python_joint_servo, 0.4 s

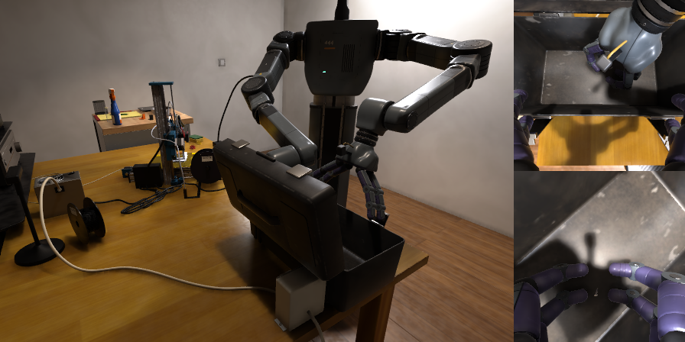R joints 59 16 -74 51 74 -63 26, 778 -77 11, 9 28 -96, 99 5 10, 29, tips 22 -24 156, 22 24 156, -22 22 156, -22 -28 156. L joints 81 32 -102 74 -91 48 -93, 721 11 140, 28 -29 -91, -72 -69 0, 151, tips 22 114 155, 22 -116 159, -22 -115 159, -22 117 158. Torso joints 696. Camera 1503 -57 537, -91 -20 -37, -21 98 -1
right.servo_j([1.021, 0.277, -1.294, 0.888, 1.299, -1.101, 0.462])
right.gripper.move(0.029)
right.move_thumb(0.022, -0.024, 0.156)
right.move_index(0.022, 0.024, 0.156)
right.move_middle(-0.022, 0.022, 0.156)
right.move_ring(-0.022, -0.028, 0.156)
left.servo_j([1.415, 0.551, -1.776, 1.288, -1.594, 0.844, -1.630])
left.gripper.move(0.151)
left.move_thumb(0.022, 0.114, 0.155)
left.move_index(0.022, -0.116, 0.159)
left.move_middle(-0.022, -0.115, 0.159)
left.move_ring(-0.022, 0.117, 0.158)
torso.move(0.696)

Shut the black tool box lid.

right.servo_j([1.012, 0.271, -1.285, 0.856, 1.314, -1.084, 0.427])
right.move_thumb(0.022, -0.025, 0.156)
right.move_middle(-0.022, 0.025, 0.156)
right.move_ring(-0.022, -0.031, 0.162)
left.servo_j([1.411, 0.555, -1.771, 1.284, -1.586, 0.840, -1.648])
left.move_thumb(0.022, 0.115, 0.155)
left.move_middle(-0.022, -0.116, 0.158)
left.move_ring(-0.022, 0.116, 0.158)
